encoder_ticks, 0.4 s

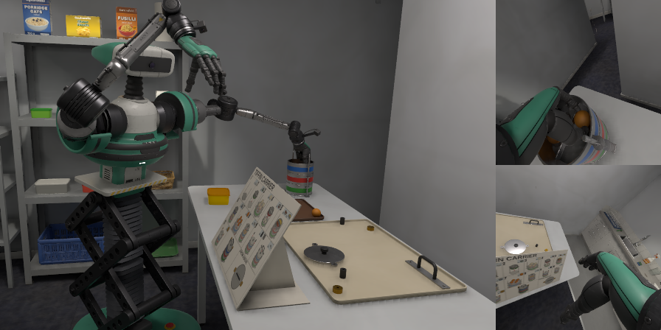R joints 113 33 -52 92 71 -115 49, 494 -136 1275, 0 0 -100, 100 0 0, 96, tips 15 -12 123, 21 106 124, 4 106 125, -13 107 122, -28 104 102. L joints 32 96 -46 65 66 -58 92, 344 815 891, 16 4 -99, 23 -97 0, 18, tips 15 -24 125, 15 -70 125, 7 -44 67, -10 -41 59, -21 -40 54. Torso joints 231. Base. Camera 1206 -971 1312, -55 81 -21, 82 57 3
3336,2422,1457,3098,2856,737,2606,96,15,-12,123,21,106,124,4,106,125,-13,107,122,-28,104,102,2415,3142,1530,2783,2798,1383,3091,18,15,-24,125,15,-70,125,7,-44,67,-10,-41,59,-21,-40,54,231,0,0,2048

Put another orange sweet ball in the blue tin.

3336,2422,1457,3098,2856,737,2606,96,15,-12,123,21,106,124,4,106,125,-13,107,122,-28,104,102,2416,3140,1531,2782,2797,1382,3090,23,15,-20,125,15,-74,126,7,-44,67,-10,-41,60,-20,-40,55,231,0,0,2048
